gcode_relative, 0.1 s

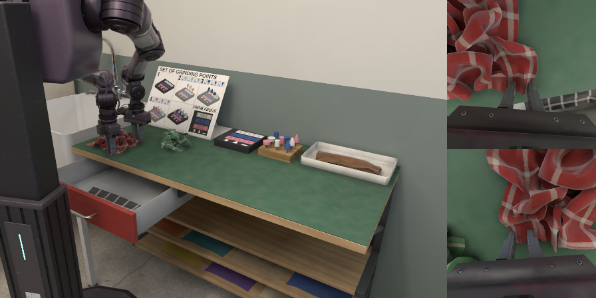R 547 -32 834, 0 0 -100, 21 98 0, 21. L 385 14 834, 0 0 -100, -63 -78 0, 21. Base. Camera -856 -659 1404, 91 16 -38, 18 -98 2

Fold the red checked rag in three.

T1 G91 G1 X0.0 Y0.0 Z0.0 A0.0 B0.0 C0.0 S20.4
T2 G91 G1 X0.0 Y0.0 Z0.0 A0.0 B0.0 C0.0 S20.9
